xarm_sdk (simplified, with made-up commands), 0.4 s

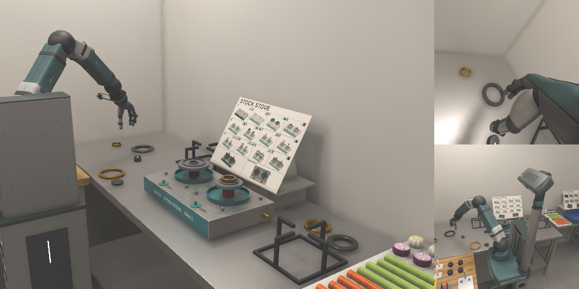R 417 -521 168, 5 3 -100, 47 -88 0, 63, tips 15 8 124, 24 86 125, 7 86 125. Base. Camera -1546 258 695, 80 -53 -29, -55 -83 1
arm.set_servo_cartesian([417.4, -521.4, 168.0, -179.9, -3.5, 28.2])
arm.set_gripper_position(560)
arm.move_thumb(15.2, 7.9, 124.4)
arm.move_index(23.9, 86.1, 125.5)
arm.move_middle(6.7, 86.2, 125.4)
base.move(0.0, 0.0, 0.0)

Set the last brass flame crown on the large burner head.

arm.set_servo_cartesian([500.2, -530.2, 120.7, -180.0, -2.1, 35.2])
arm.set_gripper_position(561)
arm.move_thumb(15.3, 7.8, 124.4)
arm.move_index(23.9, 86.3, 125.5)
arm.move_middle(6.6, 85.8, 125.5)
